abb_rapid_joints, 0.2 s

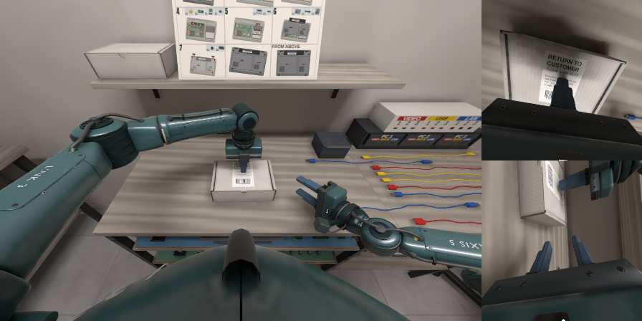R joints 56 77 -104 134 -49 -35 21, 408 -187 908, 82 49 -28, 24 15 96, 40. L joints 82 9 -90 76 81 -86 68, 498 -9 890, 3 0 -100, 2 -100 0, 0. Torso joints 387. Base. Head 0 45. Camera 111 0 1317, 71 0 -71, 0 -100 0
T_ROB_R: MoveAbsJ [56.5,77.3,-103.8,133.9,-48.9,-35.3,21.2], vmax, fine, tool0;
T_ROB_R: g_MoveTo 40.2;
T_ROB_L: MoveAbsJ [82.0,9.2,-90.3,75.8,81.3,-85.7,68.2], vmax, fine, tool0;
T_ROB_L: g_MoveTo 0.0;
Set_torso [387.1];
Set_base [0.0,0.0,0.0];
Set_head [0.1,45.0];

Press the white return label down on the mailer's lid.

T_ROB_R: MoveAbsJ [57.9,84.7,-100.3,129.4,-62.8,-19.7,37.4], vmax, fine, tool0;
T_ROB_L: MoveAbsJ [82.5,10.8,-91.9,81.3,82.0,-84.9,72.3], vmax, fine, tool0;
Set_torso [386.2];
Set_base [-0.1,0.0,0.0];
Set_head [0.2,44.9];
